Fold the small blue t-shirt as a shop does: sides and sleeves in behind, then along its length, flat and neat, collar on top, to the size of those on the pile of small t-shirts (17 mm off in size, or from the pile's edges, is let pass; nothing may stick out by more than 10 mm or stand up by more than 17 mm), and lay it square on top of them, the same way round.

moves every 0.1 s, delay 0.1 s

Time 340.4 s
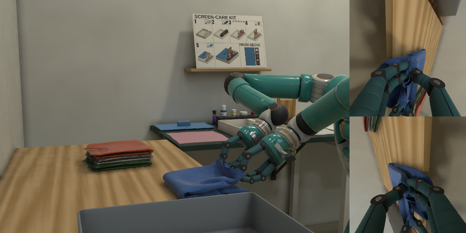C508 R536578535425558468557581514000t500493647i512505646m488506648e558525622 L546578505420558483446419479000t500507646i512494646m488495647e611510451

R501506501 L501506500500500501500
hold
R500501500
L500500500
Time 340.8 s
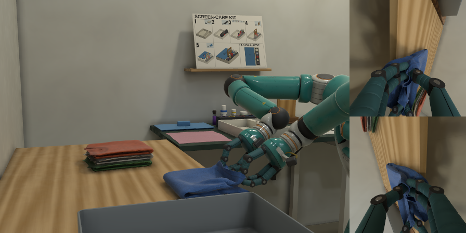C508 R536580535425557468556582514000t500493647i512505646m488506648e558526622 L547580505420557483447418479000t500507646i512494646m488495647e611512451

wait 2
Rt500519490i500489495m500485493 Li500511495m500515493
Rt500512493i500494497m500490495 Lt500488493i500506496m500509495
R500501500t500501497i500503499m500501498 L500501500t500500497i500498499m500498498
Rt500492499i500509501m500508499 Lt500508499i500492500m500491499
Rt500491500i500509501m500509500 Lt500509500i500492501m500490500
Rt500491500i500508501m500508500 Lt500508501i500493502m500491501
